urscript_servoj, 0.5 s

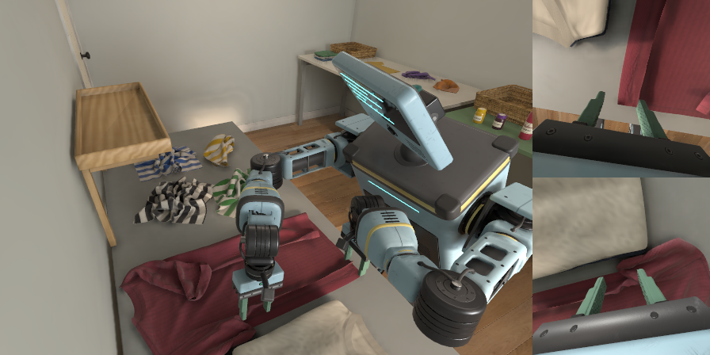R joints 119 10 -85 70 82 -86 -23, 614 -9 906, 15 8 -99, 98 -12 14, 54. L joints 125 12 -95 131 91 -84 111, 281 8 881, 0 0 -100, -13 -99 0, 55. Torso joints 362. Base. Camera 845 396 1611, -45 -70 -56, -84 54 0
servoj([2.0823, 0.1668, -1.4854, 1.2249, 1.4365, -1.4954, -0.4005]) # right
rq_move(130) # right
servoj([2.1888, 0.2046, -1.6528, 2.2841, 1.5965, -1.4619, 1.9398]) # left
rq_move(128) # left
set_torso([0.362])
set_base([0.000, 0.000, 0.0000])

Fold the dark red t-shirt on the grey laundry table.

servoj([2.0187, 0.1013, -1.5306, 1.0524, 1.4604, -1.4515, -0.4939]) # right
rq_move(139) # right
servoj([2.1327, 0.1789, -1.7271, 2.3119, 1.5023, -1.4358, 1.9957]) # left
rq_move(153) # left
set_base([0.000, 0.000, -0.0001])
